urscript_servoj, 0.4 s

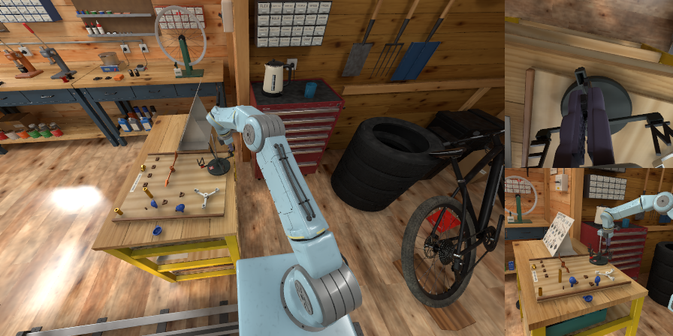R joints -14 57 17 60 -52 79 -99, 696 208 128, 9 -20 -98, -92 -39 0, 4. Torso joints 582. Base. Camera 18 176 708, 67 -8 -74, -11 -99 0
servoj([-0.2453, 1.0027, 0.3014, 1.0468, -0.9092, 1.3782, -1.7265])
rq_move(242)
set_torso([0.582])
set_base([0.000, 0.000, 0.0000])

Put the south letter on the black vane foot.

servoj([-0.2336, 1.0218, 0.3069, 1.0180, -0.9037, 1.3750, -1.7496])
rq_move(255)
set_base([0.000, 0.000, -0.0001])
